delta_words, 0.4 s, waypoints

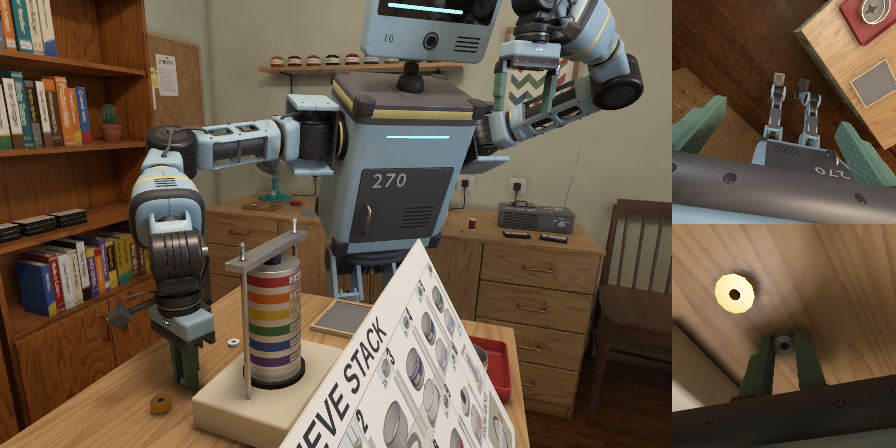R -236 407 576, 0 100 0, -77 0 64, 21. L 389 -34 880, 0 100 0, -95 0 -30, 110. Base. Camera 421, 0 25 97, 100 -2 0

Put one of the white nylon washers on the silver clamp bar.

R right 1 up 22 near 1 tipaway 0 close 10
